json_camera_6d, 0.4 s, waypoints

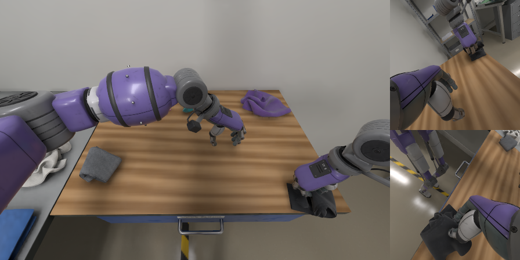R 340 175 444, 47 58 67, -88 28 37, 7, tips 17 36 124, 20 58 126, 4 57 124, -13 54 122. L 94 37 484, 1 65 76, -99 8 -6, 48, tips 15 -15 124, 21 -78 126, 4 -79 125, -13 -79 122. Base. Head 0 50. Camera 1302, 0 -64 -77
{"right": {"position": [0.340, 0.175, 0.444], "rotation": [-0.029, 0.765, -0.643, -0.884, 0.281, 0.375], "gripper": 0.007, "thumb": [0.017, 0.036, 0.124], "index": [0.020, 0.058, 0.126], "middle": [0.004, 0.057, 0.124], "ring": [-0.013, 0.054, 0.122]}, "left": {"position": [0.094, 0.037, 0.484], "rotation": [0.102, 0.759, -0.643, -0.995, 0.081, -0.062], "gripper": 0.048, "thumb": [0.015, -0.015, 0.124], "index": [0.021, -0.078, 0.126], "middle": [0.004, -0.079, 0.125], "ring": [-0.013, -0.079, 0.122]}, "base": [0.000, 0.000, 0.000], "head": [-0.001, 0.871]}

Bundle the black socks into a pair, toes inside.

{"right": {"position": [0.334, 0.178, 0.447], "rotation": [-0.028, 0.765, -0.643, -0.883, 0.282, 0.374], "gripper": 0.000, "thumb": [0.019, 0.063, 0.112], "index": [0.020, 0.040, 0.118], "middle": [0.004, 0.052, 0.122], "ring": [-0.013, 0.052, 0.121]}, "left": {"position": [0.094, 0.037, 0.484], "rotation": [0.102, 0.759, -0.643, -0.995, 0.081, -0.062], "gripper": 0.048, "thumb": [0.015, -0.015, 0.124], "index": [0.021, -0.078, 0.126], "middle": [0.004, -0.078, 0.125], "ring": [-0.013, -0.079, 0.122]}, "base": [0.000, 0.000, 0.000], "head": [-0.002, 0.868]}
